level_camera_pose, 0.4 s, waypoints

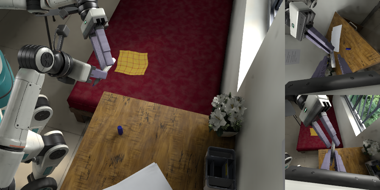R -139 655 532, 41 78 46, 85 -15 -51, 15. L -121 657 572, 32 48 -82, -43 84 33, 44. Camera 908, -1 82 57, 100 1 0
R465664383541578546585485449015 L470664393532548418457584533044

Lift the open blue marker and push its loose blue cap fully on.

R465664383541578546585485449000 L470664393532548418457584533004
